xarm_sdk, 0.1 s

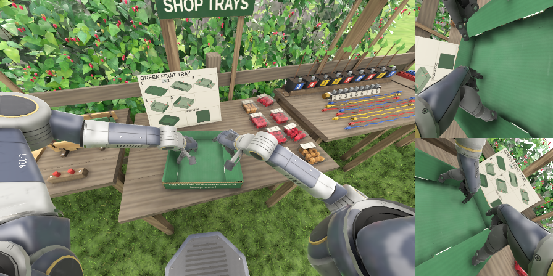R 474 -114 81, 26 0 -97, 78 59 21, 77, tips 9 -18 120, 15 106 124, 6 44 74, -10 40 66, -22 39 59. L 492 48 24, 6 24 -97, -66 73 14, 64, tips 16 7 123, 15 -100 125, 6 -43 74, -10 -40 66, -22 -39 60. Base. Head -6 49. Camera 108 -9 580, 66 -6 -75, -10 -100 0
right.set_servo_cartesian([474.0, -114.2, 80.9, 167.8, 9.1, 125.3])
right.set_gripper_position(685)
right.move_thumb(8.5, -17.6, 120.4)
right.move_index(15.0, 105.7, 123.6)
right.move_middle(6.1, 43.9, 74.0)
right.move_ring(-9.9, 40.4, 65.8)
right.move_little(-21.6, 39.2, 59.5)
left.set_servo_cartesian([491.7, 48.3, 23.7, 171.5, 11.9, -139.6])
left.set_gripper_position(563)
left.move_thumb(15.6, 6.9, 123.1)
left.move_index(15.4, -99.9, 125.4)
left.move_middle(6.2, -43.3, 74.2)
left.move_ring(-9.7, -40.4, 66.3)
left.move_little(-21.6, -39.1, 59.7)
base.move(0.0, 0.0, 0.0)
head.move(-5.7, 48.6)

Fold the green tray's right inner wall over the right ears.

right.set_servo_cartesian([476.0, -111.1, 51.2, 171.3, 14.9, 124.8])
right.set_gripper_position(589)
right.move_thumb(21.7, -6.1, 125.3)
right.move_index(14.7, 105.7, 124.1)
right.move_ring(-9.9, 40.3, 65.7)
right.move_little(-21.4, 39.2, 60.1)
left.set_servo_cartesian([491.3, 54.9, 18.5, 173.2, 16.2, -138.9])
left.set_gripper_position(533)
left.move_thumb(14.7, 7.5, 122.5)
left.move_index(16.2, -91.4, 127.3)
left.move_middle(6.2, -43.2, 74.2)
left.move_little(-21.1, -39.0, 58.9)
base.move(0.1, 0.1, 0.0)
head.move(-5.8, 48.6)
